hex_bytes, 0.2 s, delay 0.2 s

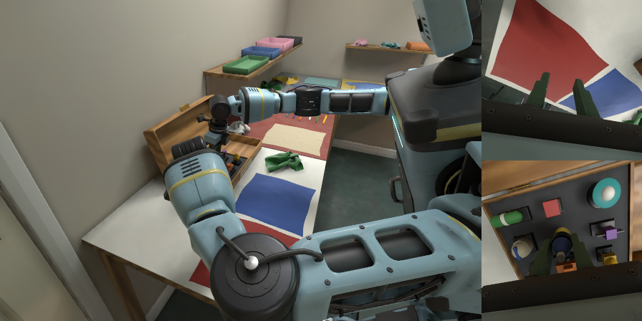R -89 496 779, -12 99 4, 39 1 92, 31. L -39 471 439, 28 96 3, -4 -1 100, 39. Base. Camera 1374, 1 55 84, 100 -3 0

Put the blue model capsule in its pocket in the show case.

7FD80280D800800800C3D7FC7FF80280C804808A52800800800
